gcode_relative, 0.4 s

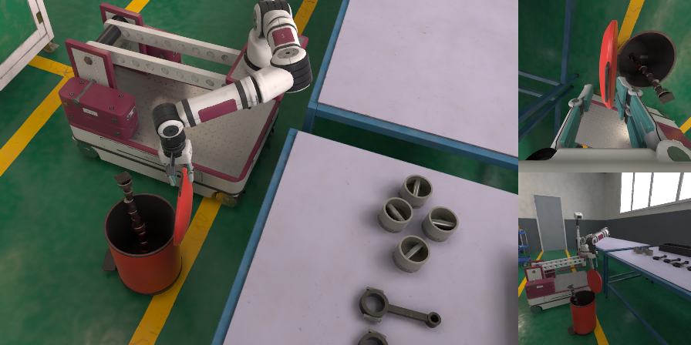R 306 -577 638, 10 4 -99, -95 -31 -10, 38. Camera 698 -1299 1807, -13 57 -81, 94 34 9

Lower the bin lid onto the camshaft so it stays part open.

G91 G1 X-43.5 Y-14.4 Z-14.6 A-5.0 B-5.5 C-0.7 S27.3
